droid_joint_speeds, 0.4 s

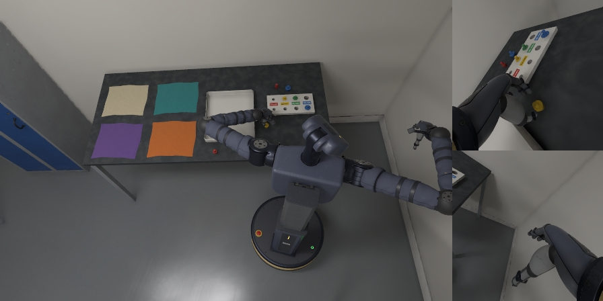R joints 43 124 -44 120 109 -45 7, 373 -483 336, 0 0 -100, 100 0 0, 96, tips 15 -12 123, 21 106 124, 4 106 125, -13 107 122, -28 104 102. L joints 68 71 -98 118 39 -40 52, 474 273 66, 0 0 -100, -95 31 0, 40, tips 15 -19 125, 24 -74 125, 7 -75 125, -10 -40 66, -21 -39 59. Torso joints 780. Base. Camera -574 76 1734, 42 21 -88, 27 -96 -9

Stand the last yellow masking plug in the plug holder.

[0.01, 0.01, -0.01, 0.01, 0.00, 0.00, 0.00, 0.00, 0.000, 0.000, 0.000, 0.000, 0.000, 0.000, 0.000, 0.000, 0.000, 0.000, 0.000, 0.000, 0.000, 0.000, 0.000, -0.12, -0.04, -0.01, -0.07, -0.16, 0.07, 0.10, 0.58, 0.000, 0.000, 0.000, 0.000, 0.000, 0.000, 0.000, 0.000, 0.000, 0.000, 0.000, 0.000, 0.000, 0.000, 0.000, 0.000, 0.000, 0.000, 0.000]
